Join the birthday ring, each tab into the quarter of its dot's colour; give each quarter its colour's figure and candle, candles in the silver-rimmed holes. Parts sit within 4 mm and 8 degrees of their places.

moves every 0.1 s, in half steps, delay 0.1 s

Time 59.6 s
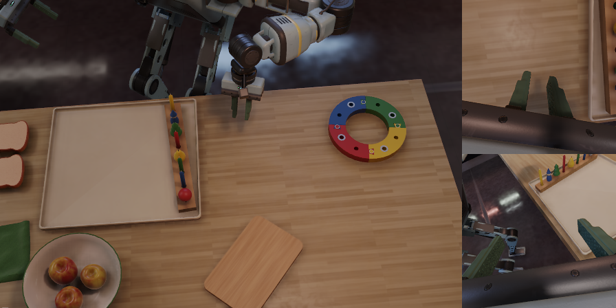C558 R358812545579556475471498404110e300830616 L496842490493596471402499521025e564799545

L397480537498476501500e430494402
L398480543498476501500e419486403
L400482546498476501500
L400484546500476500500
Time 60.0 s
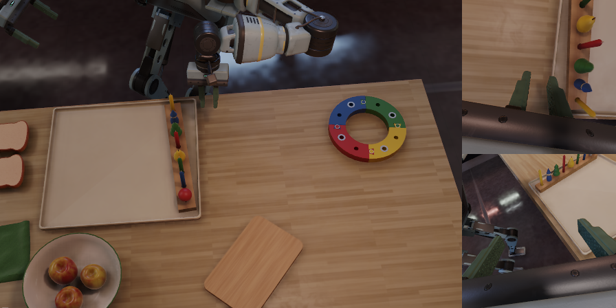C558 R358812545579556475471498404110e300830616 L473837498498595470400499503025e549798524

L403486544498478501500
L410492543498480501500e385474438
L430502534500484500500e409468459
L454510523500488500500e439476477
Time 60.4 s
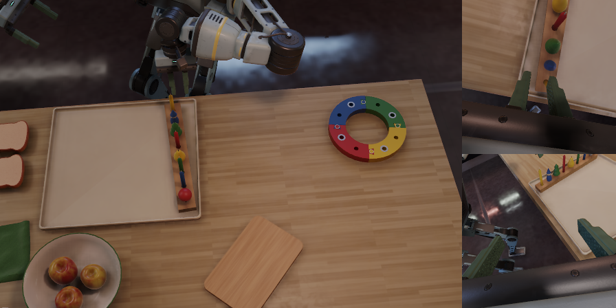C558 R358812544579556475471498404110e300830616 L452835508503595469401499487025e524794507

L479520512
L493522504501498502500
L500516500
hold
